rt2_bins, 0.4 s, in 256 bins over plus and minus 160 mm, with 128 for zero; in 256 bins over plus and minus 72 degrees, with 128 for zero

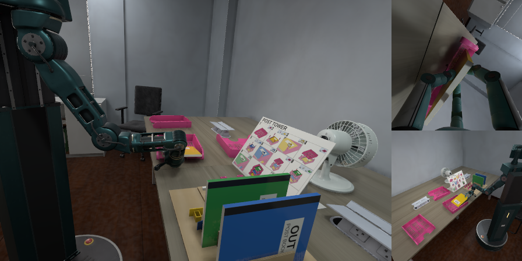R 315 405 806, -60 72 -34, -23 26 94, 26, tips 0 -10 152, 24 14 155, -22 13 155. Base. Camera 818 -398 1211, -41 87 -27, 89 44 7

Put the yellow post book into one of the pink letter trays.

0 129 127 118 117 118 128 235 128 128 128 128 128 128 128 128 128 128 128 128
